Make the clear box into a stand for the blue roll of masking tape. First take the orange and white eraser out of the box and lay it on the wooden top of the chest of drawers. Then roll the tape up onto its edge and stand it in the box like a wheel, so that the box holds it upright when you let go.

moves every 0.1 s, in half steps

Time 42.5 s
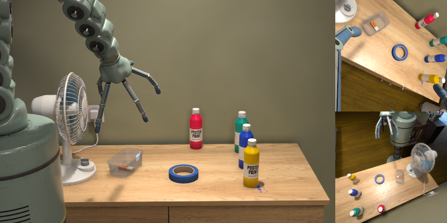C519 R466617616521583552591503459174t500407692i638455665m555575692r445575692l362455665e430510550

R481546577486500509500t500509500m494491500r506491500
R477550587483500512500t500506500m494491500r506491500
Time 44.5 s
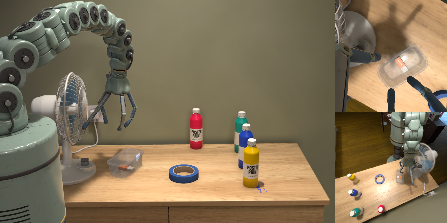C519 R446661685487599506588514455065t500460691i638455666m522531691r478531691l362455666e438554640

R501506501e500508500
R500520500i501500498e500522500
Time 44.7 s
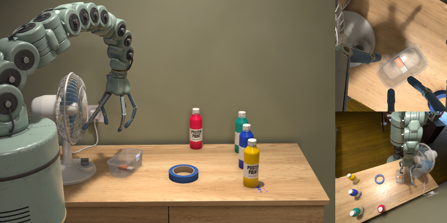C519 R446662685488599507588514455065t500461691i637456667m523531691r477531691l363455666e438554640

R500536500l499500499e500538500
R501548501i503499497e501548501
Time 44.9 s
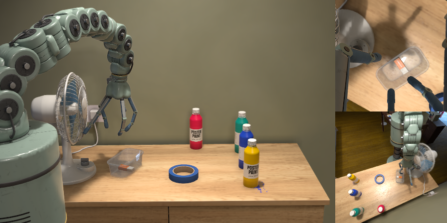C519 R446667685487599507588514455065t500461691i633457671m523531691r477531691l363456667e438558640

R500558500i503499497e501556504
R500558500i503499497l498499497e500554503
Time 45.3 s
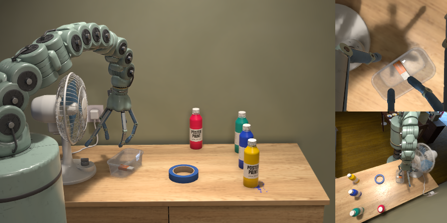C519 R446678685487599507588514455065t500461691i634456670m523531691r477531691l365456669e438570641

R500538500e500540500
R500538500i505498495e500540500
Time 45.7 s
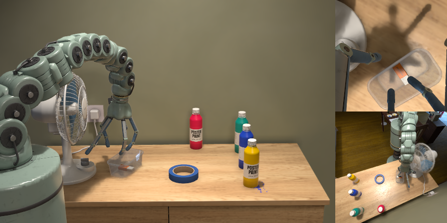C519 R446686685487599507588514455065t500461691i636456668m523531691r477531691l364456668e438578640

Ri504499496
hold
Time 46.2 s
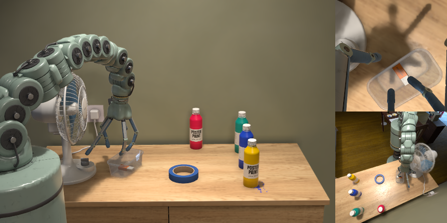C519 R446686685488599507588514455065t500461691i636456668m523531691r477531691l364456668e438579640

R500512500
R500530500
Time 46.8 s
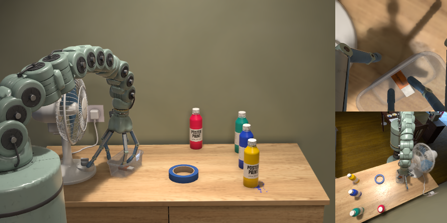C519 R446701685488599505588513454065t500461691i636456668m523531691r477531691l364456668e439589643

R500566500497502492500
R500550500496502490500
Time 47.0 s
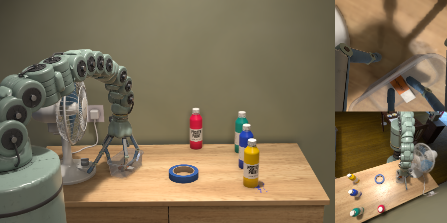C519 R447704686493600504588508453061t500461691i636456668m521529689r479529689l364456668e438593644

R497534500r498503502
R503504503500500500500t500499500m504505504r496505504
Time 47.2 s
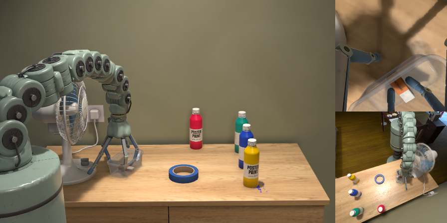C519 R447705686496600503588505453059t500461691i636456668m520527688r480528688l364456668e436594646

R503502503501500501500m505507505r495506505
R501506501m505507504r495507504
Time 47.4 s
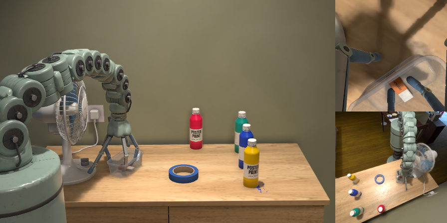C519 R447704686496600503588505453064t500460691i636456668m522530691r478530691l364456668e436593646

Rm504506503
Rm505507502r496506503
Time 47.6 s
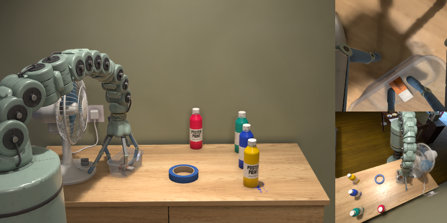C519 R447704686496600503588505453064t500460691i636456668m522530692r478530691l364456668e436593646

Rr495507502
R500508497r495507502
R500506497500500503500m505507501
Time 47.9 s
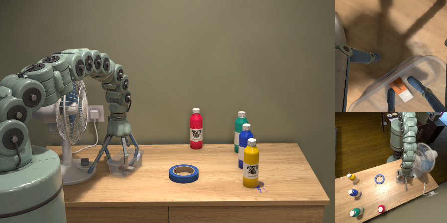C519 R447704686496600503588505453066t500460691i636456668m523531692r478531691l364456668e436593646

R500504497r495507502
R499502499r495507502
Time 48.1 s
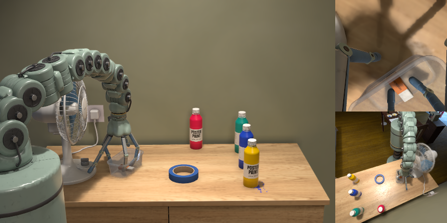C519 R447704686496600503588505453069t500460691i636456668m525535692r477532692l364456668e436593646

hold
R499500499i503499497r497504501l497499497
Rt500506500m496494500r504495500
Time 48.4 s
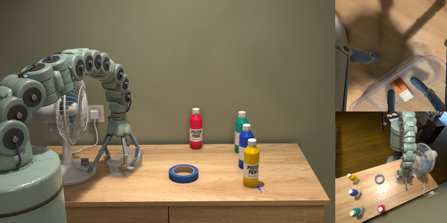C519 R447704686496600503588505453072t500460691i636456668m527537693r476534693l364456668e436593646

Rt500511500m492489499r508489499
R500502497t500512500m492489499r508488499
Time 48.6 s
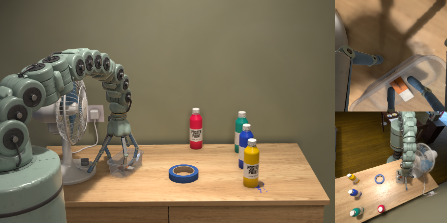C519 R447704686495600503588506453054t500468691i636456668m521529692r481526692l364456668e436593646

R499500499t500511500m492489499r507490499
R499498499t500505500m494491500r504495500
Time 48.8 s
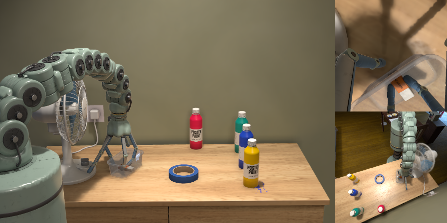C519 R447704686495600503588506453041t500475691i636456668m517523692r485521692l364456668e436592645

Rt500504500m497496500r503496500
Rt500502499i501500498m499498499r502497499l498499498
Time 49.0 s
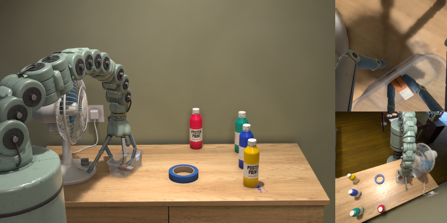C519 R447704686495600503588506453039t500477691i636456668m516523692r485521692l364456668e436592645

Rt500503499i498501501m498498498l502501501
Ri497501503r502497498l504501503
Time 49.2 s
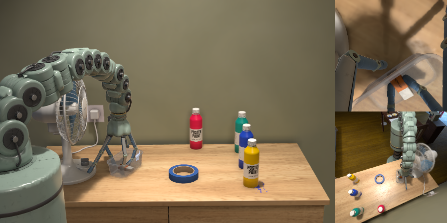C519 R447704686495600503588506453038t500478690i630458673m517523692r485520692l368457672e436592645

Ri499500500l504501503
Ri501500499l499500499
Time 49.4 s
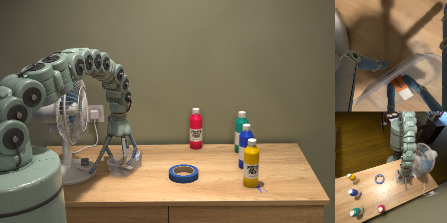C519 R447704686495600503588506453037t500479690i629458674m517523691r485520691l374459676e436592645

Rl497499497
Rl496499497
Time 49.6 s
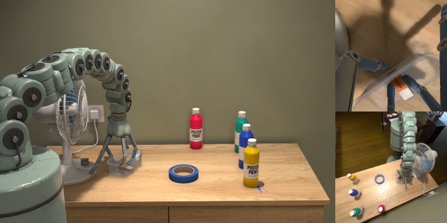C519 R447704686495600503588506453037t500479690i625459677m517523691r485520691l376460678e436592645

Ri504499497
hold
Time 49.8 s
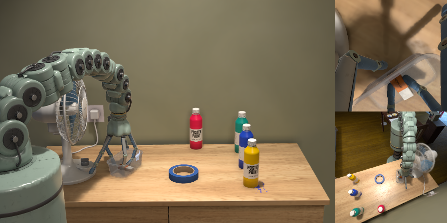C519 R447704686495600503588506453037t500479690i627459676m517523691r485520691l372458675e436592645

R500496500
R500490500
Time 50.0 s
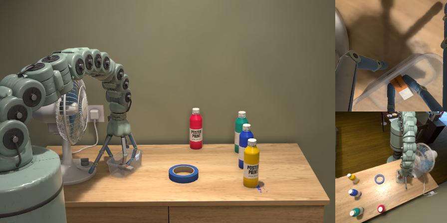C519 R447703686495600503588506453037t500479690i629458674m517523691r485520691l371458674e436592645

R497480500
R497472500
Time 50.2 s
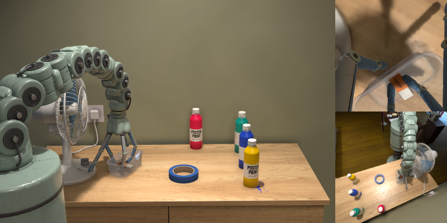C519 R446701686495600503588506453037t500479690i629458674m517523691r485520691l371458674e435590645

R499460501
R499448504
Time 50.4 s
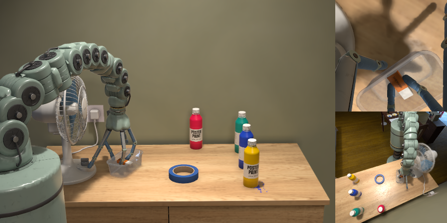C519 R446698686495600503588506453037t500479690i629458674m517523691r485520691l371458674e435587645

R499442504
R496446501
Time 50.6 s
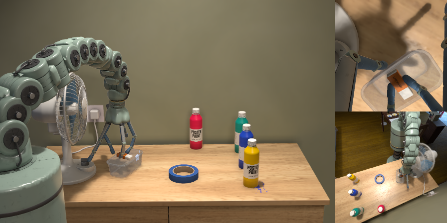C519 R446690686495600504588506453037t500479690i629458674m517523691r485520691l371458674e434582644

R497464500
hold
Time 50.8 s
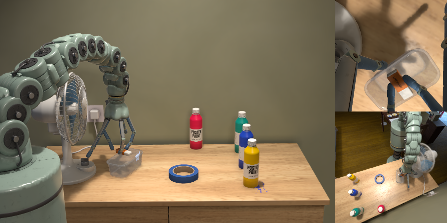C519 R446687686495600503588506453037t500479690i629458674m517523691r485520691l371458674e433579644

hold
R500500500
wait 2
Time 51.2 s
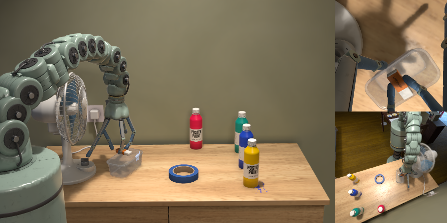C519 R446687686495600503588506453037t500479690i629458674m517523691r485520691l371458674e433579644

R500496477
R501490450
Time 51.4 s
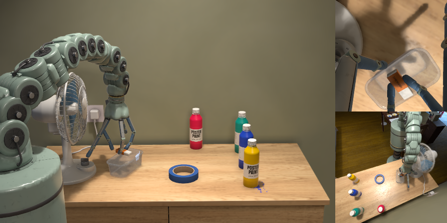C519 R446687685495600503588506453037t500479690i629458674m517523691r485520691l371458674e433577643

R497488422
R497490411
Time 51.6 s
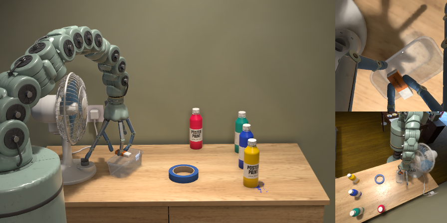C519 R446685677495600504588506453037t500479690i629458674m517523691r485520691l371458674e431572640

R496502401
R497518400
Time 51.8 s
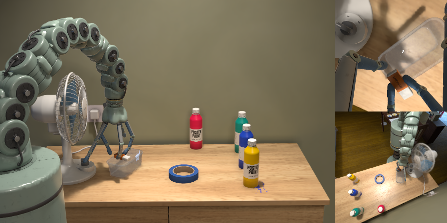C519 R445685667495600504588506453037t500479690i629458674m517523691r485520691l371458674e430567635

R504546415
R513564438
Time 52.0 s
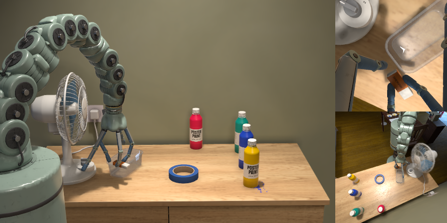C519 R446689658495600504588507453037t500479690i629458674m517523691r485520691l371458674e432567631

R515568462
R514558480
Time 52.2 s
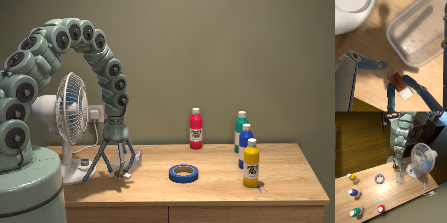C519 R447697653494600503588507453037t500479690i629458674m517523691r485520691l371458674e436572631

R514542491
R510532496
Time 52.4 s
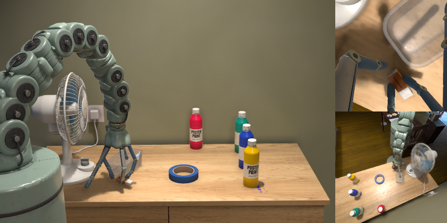C519 R449702652494600503588506453037t500479690i629458674m517523691r485520691l371458674e438576631

R506520497
R503512497
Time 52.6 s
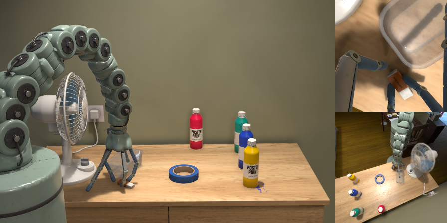C519 R449704652495600503588506453037t500479690i629458674m517523691r485520691l371458674e439578632

hold
hold
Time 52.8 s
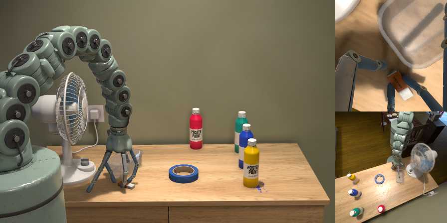C519 R450705651495600503588506453037t500479690i629458674m517523691r485520691l371458674e439579631

hold
Rt500498500i501500499m499498499r501499499l499500499
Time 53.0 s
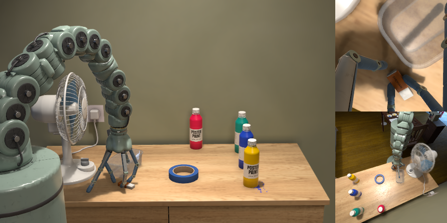C519 R450705651495600503588506453037t500479690i629458674m517523691r485520691l371458674e439579631

Rt500493501i504499496m501501500r498503500l496499496
Rt500487501i505498495m504505500r495507500l495498495
